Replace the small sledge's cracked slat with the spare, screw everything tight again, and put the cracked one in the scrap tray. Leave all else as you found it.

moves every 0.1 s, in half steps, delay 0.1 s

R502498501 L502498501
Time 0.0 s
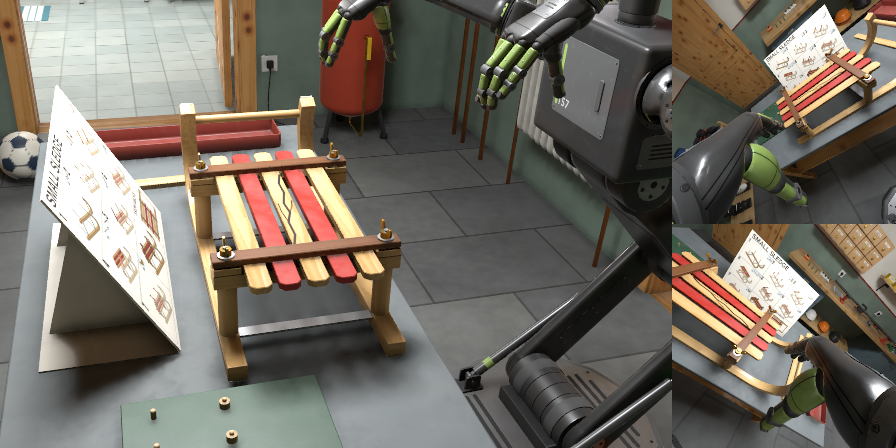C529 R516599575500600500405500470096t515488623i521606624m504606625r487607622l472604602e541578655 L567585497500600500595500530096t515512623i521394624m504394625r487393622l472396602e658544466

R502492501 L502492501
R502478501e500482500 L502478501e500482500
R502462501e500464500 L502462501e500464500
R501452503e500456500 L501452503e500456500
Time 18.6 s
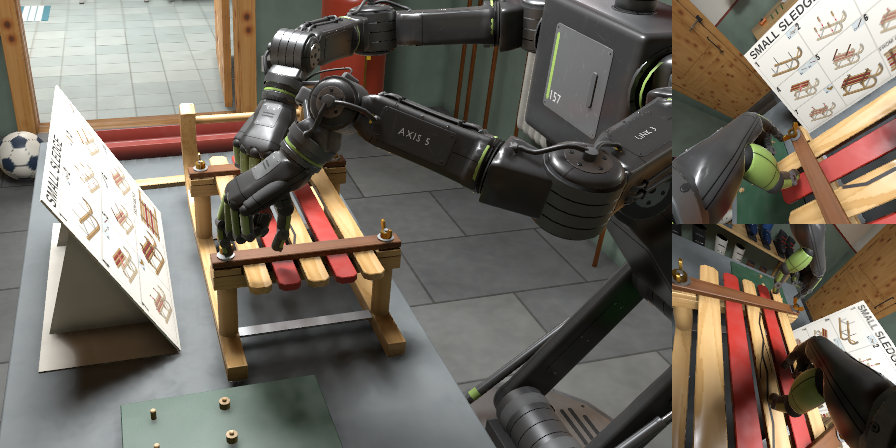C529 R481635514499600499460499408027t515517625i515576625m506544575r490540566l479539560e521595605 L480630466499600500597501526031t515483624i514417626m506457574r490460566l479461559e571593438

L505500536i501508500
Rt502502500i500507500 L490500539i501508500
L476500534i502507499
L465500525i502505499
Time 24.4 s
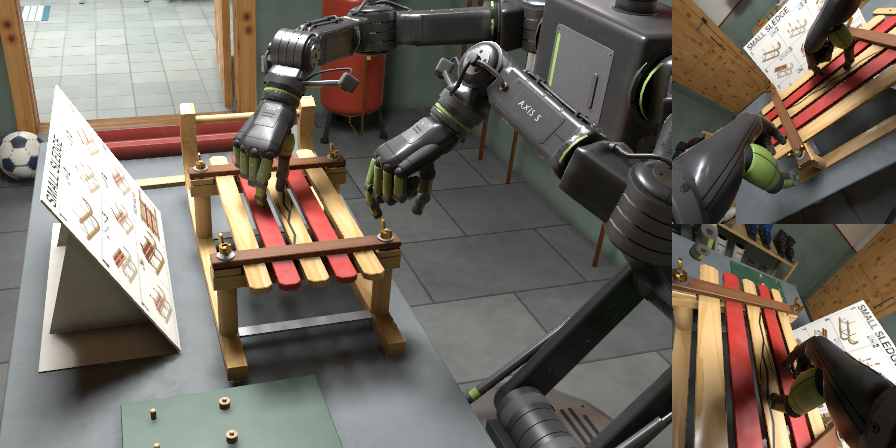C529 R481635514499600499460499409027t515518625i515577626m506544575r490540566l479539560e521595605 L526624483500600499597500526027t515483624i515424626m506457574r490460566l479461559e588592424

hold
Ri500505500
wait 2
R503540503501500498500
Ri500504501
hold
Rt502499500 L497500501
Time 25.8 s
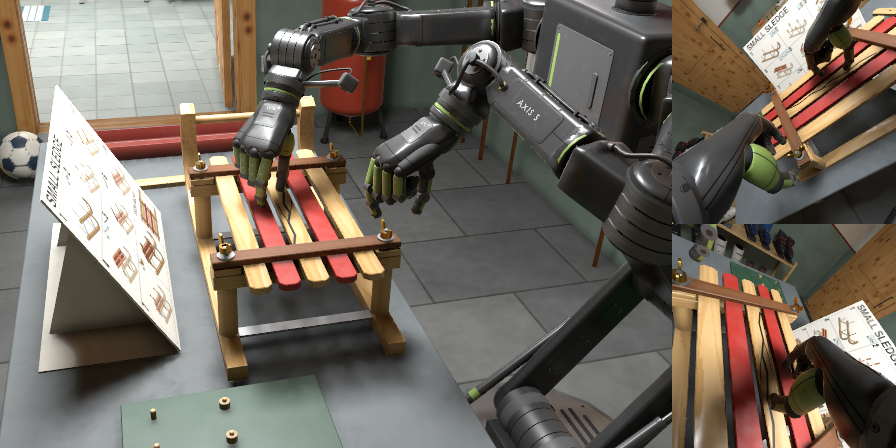C529 R481635514499600499459499409028t515517624i515577625m506544575r490540566l479539560e521595605 L526624483500600499597500526027t515483624i515424626m506457574r490460566l479461559e588592424

Ri499503501 L495512507
L495524507
Rt502500501i500503501 L497538503
L500534496
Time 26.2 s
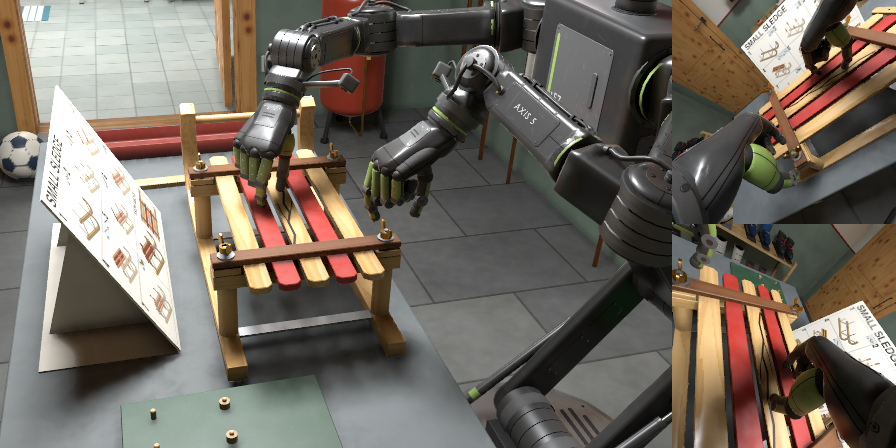C529 R481635514499600498460498409028t515517624i515576625m506544575r490540566l479539560e521595605 L526628484500600499597500526027t515483624i515424626m506457574r490460566l479461559e587594425

L502518488
L508504484
Rt502501501 L515500482
Ri500503500 L525498486e527490485
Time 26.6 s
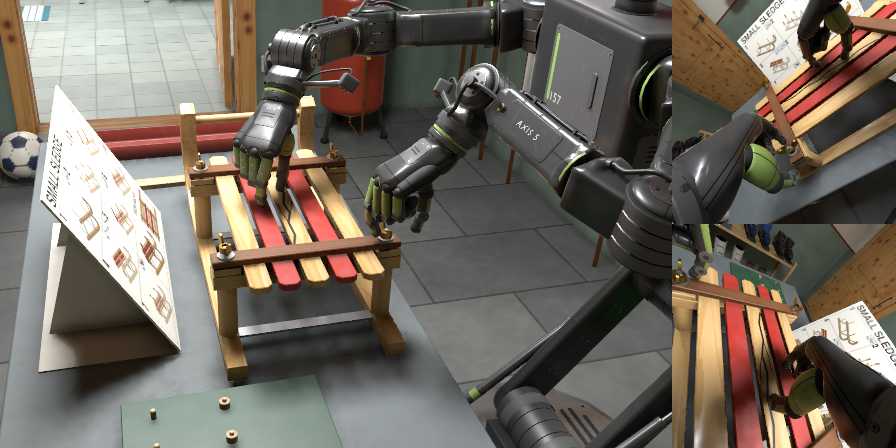C529 R481635514499600499460498409028t515517624i515576626m506544575r490540566l479539560e521595605 L527631481500600499597500526027t515483624i515424626m506457574r490460566l479461559e591595423

L533500493
L532500506
L529500520
L516500532i500505499
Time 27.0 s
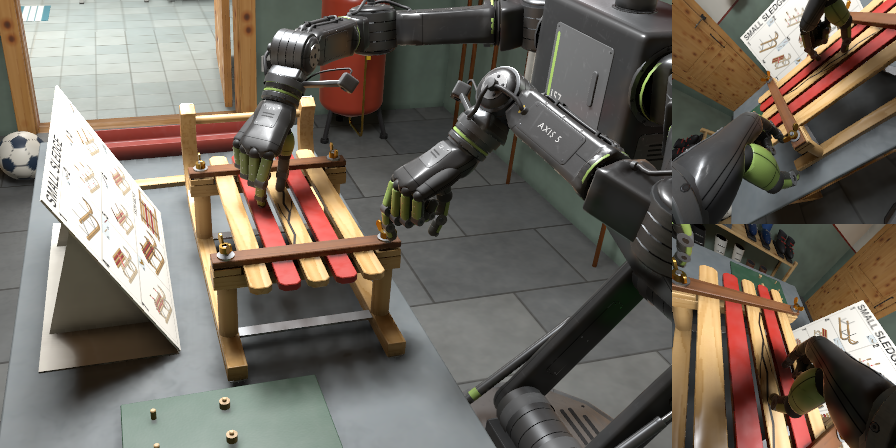C529 R481635514499600499459499409028t515517624i515577625m506544575r490540566l479539560e521595605 L534631481499600499597501526029t515483624i515420626m506457574r490460566l479461559e594594421

L498500538
L484500537i501505499
L471498532i501504500
L462498520
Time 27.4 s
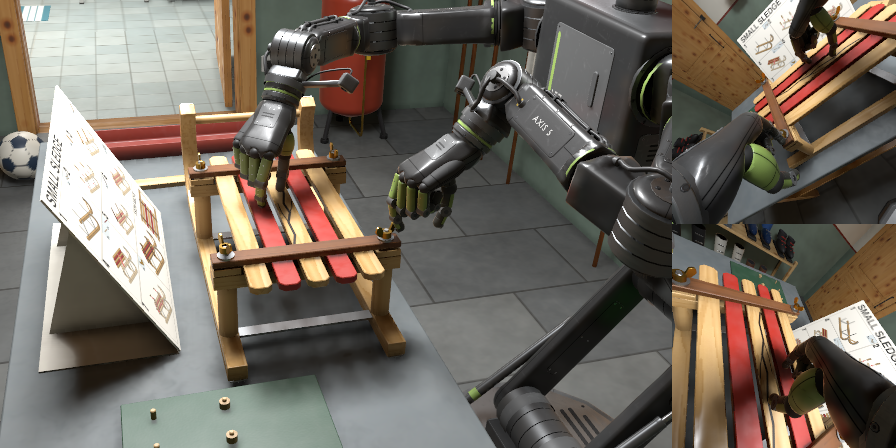C529 R481635514499600499459499409028t515517624i515576625m506544575r490540566l479539560e521595605 L534631487500600499596501526027t515483624i514424625m506457574r490460566l479461559e588595424

L457500505
Ri500502501 L460502491i501497501
L468502477i500495501
L482500468i500494501
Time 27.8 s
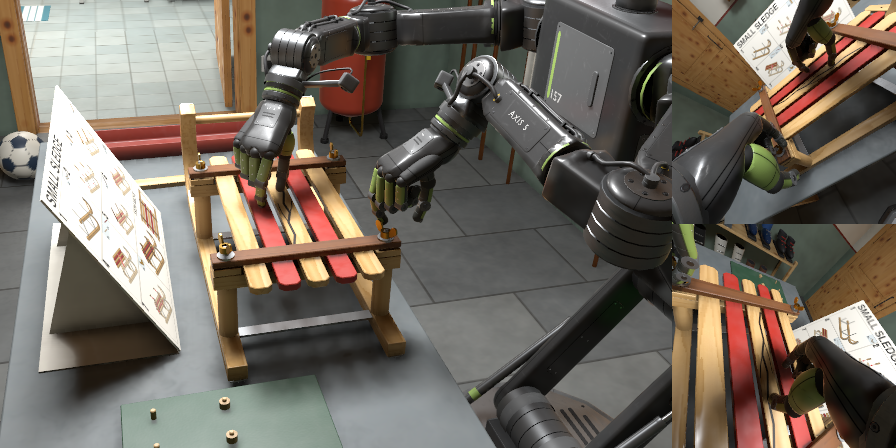C529 R481635514499600499459499409027t515518624i515577625m506544575r490540566l479539560e521595605 L527631489500600499597500526024t515483625i516430625m506457574r490460566l479461559e584595427

Ri501501501 L499500463i499493501
Ri501501500 L514500464i499494500
L527500469i499494500e538492478
Ri500501500 L535500481i499497500e532490482
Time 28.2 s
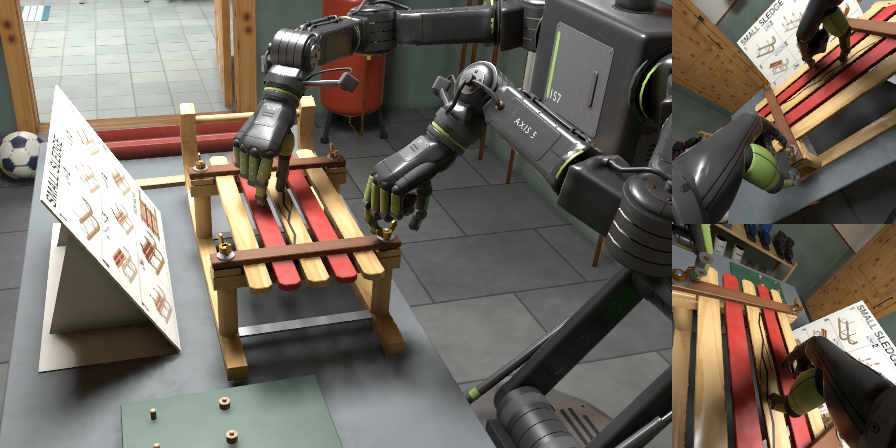C529 R481635514499600499459498409028t515518624i515577626m506544575r490540566l479539560e521595605 L526631483500600500597500525028t515482625i516423626m506457574r490460566l479461559e589595424

L538500495i498501500
L532500510i498504499
L523500524i499506499
L511500534i501507499
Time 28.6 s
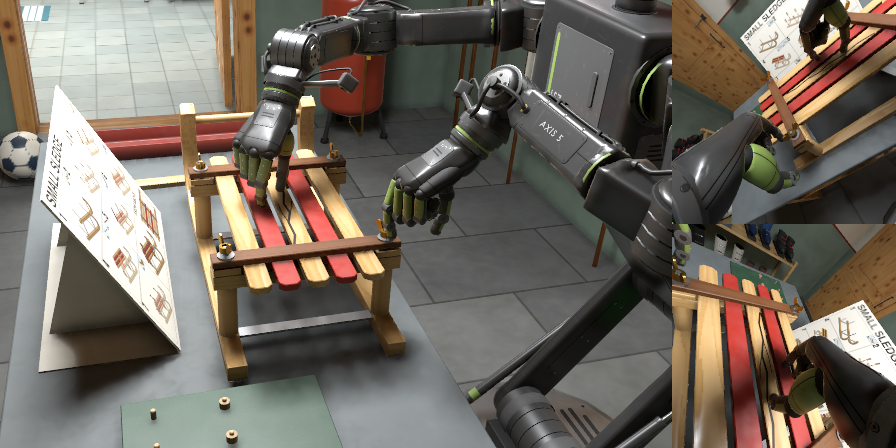C529 R481635514499600499459499409028t515517625i515576625m506544575r490540566l479539560e521595605 L534631481499600499597501526031t515482624i514417626m506457574r490460566l479461559e595594421

L494500538i501508500
L480498535i502508500
Rt502502500 L468498528i502507500
L459500517
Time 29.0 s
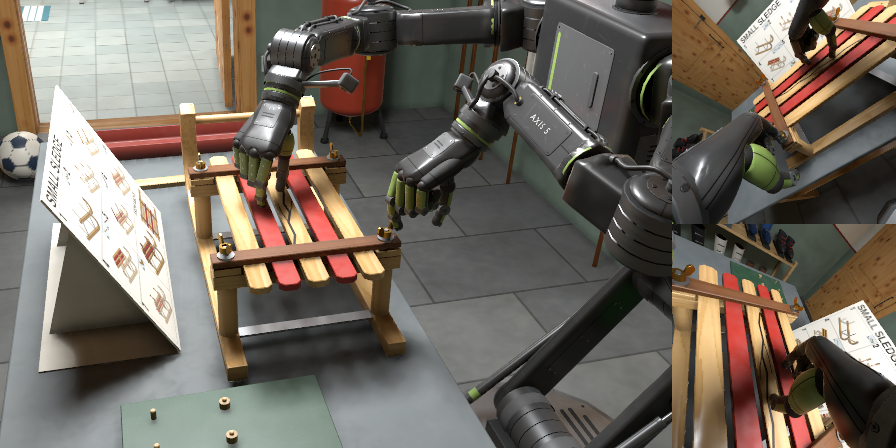C529 R481635514499600499459499409028t515517625i515576625m506544575r490540566l479539560e521595605 L533631488500600499596500526026t515483624i514426625m506457574r490460566l479461559e586595426

L457500501i501499500
L463500486
L474500473i500494501
Rt502501501 L490502464i500493501
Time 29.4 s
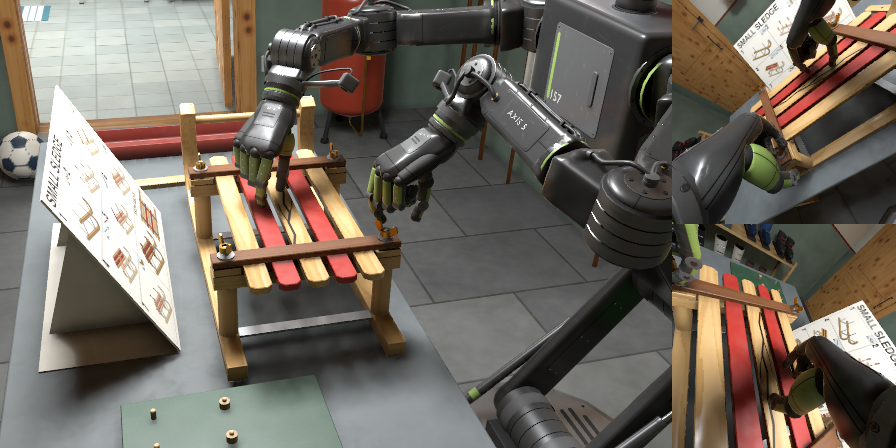C529 R481635514499600499459498409028t515518624i515577625m506544575r490540566l479539560e521595605 L526631488500600499597500526024t515482625i516431624m506457574r490460566l479461559e585595426

Ri500500501 L504502461i499492501
Ri500499500 L519500467i499493501e540492474
L531500473i498494501
L537500486i498498500
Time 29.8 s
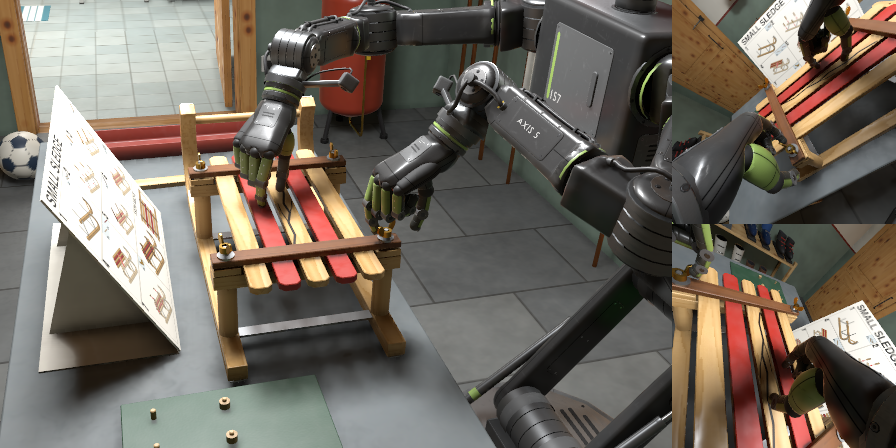C529 R481635514499600499459499409028t515517625i515577626m506544575r490540566l479539560e521595605 L528631481500600500597501525029t515482625i516421626m506457574r490460566l479461559e593594422

L535500503i498502500
L528500517i499505500
L519500529i500507499
L505500536i501508499
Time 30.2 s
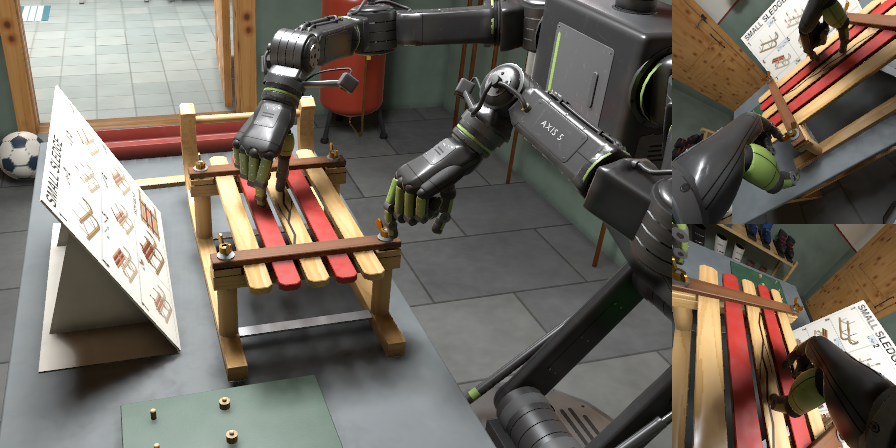C529 R481635514499600499459499409028t515517625i515576625m506544575r490540566l479539560e521595605 L534631481499600500597501526031t515483624i514417626m506457574r490460566l479461559e594594421

Rt502502500 L490500539i502509499
L475500533
L463500524i502506500
L457500511
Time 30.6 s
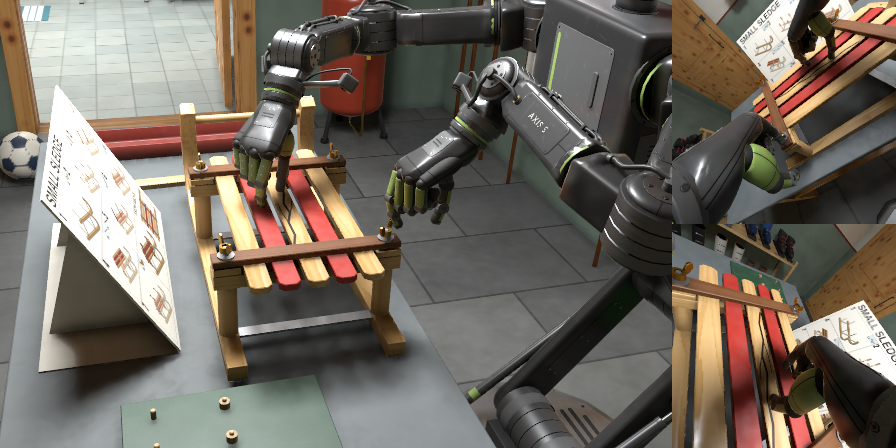C529 R481635514499600499459499409028t515517624i515576625m506544575r490540566l479539560e521595605 L533631488500600499596500526026t515483624i514426625m506457574r490460566l479461559e587595425

Rt503503500 L458500497i501498501
L467500481i500495501
L480500469i500493501e521492484
L495500462i499493501
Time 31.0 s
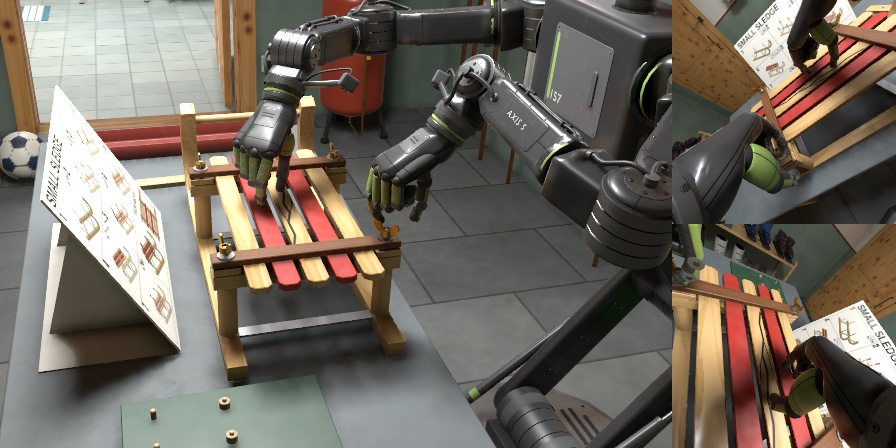C529 R481635514499600499460499409028t515517624i515577625m506544575r490540566l479539560e521595605 L526630488500600499597500526024t515482625i516430625m506457574r490460566l479461559e584595427

L510500463i499493500
Ri501499501 L522500470i498494500
L534500479i498496500
Rt502502501 L537500493
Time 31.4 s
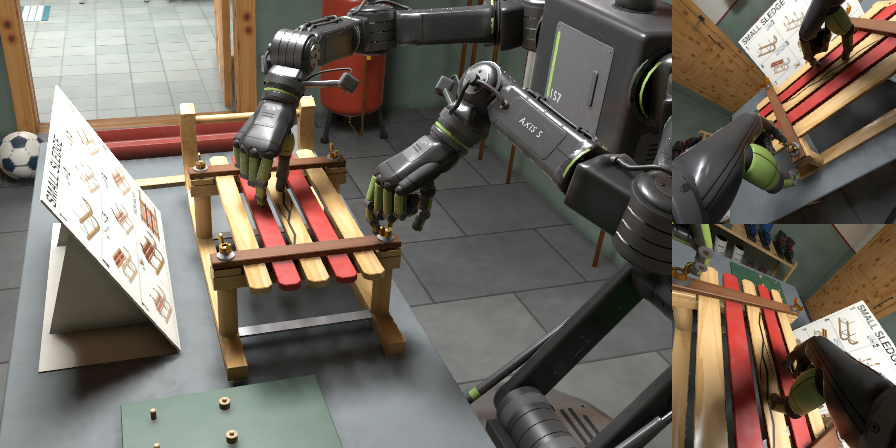C529 R481635514499600499460499409028t515517624i515577625m506544575r490540566l479539560e521595605 L528630481500600500597500526029t515482625i516421626m506457574r490460566l479461559e591594423

Rt502503501 L536500507i499503500
L526500521i500506499
L513500533i501508499
L497500537i501508499
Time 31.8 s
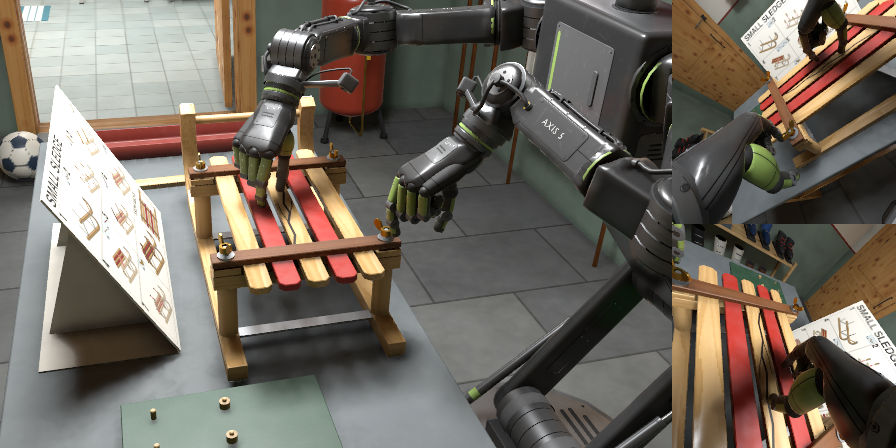C529 R481635514499600499459498409028t515517625i515576626m506544575r490540566l479539560e521595605 L535630482499600500597501526031t515483624i514418626m506457574r490460566l479461559e594594421

L482498536i501507500
Rt502504500 L470498529i502506500
Ri500500499 L461500519
L457500505
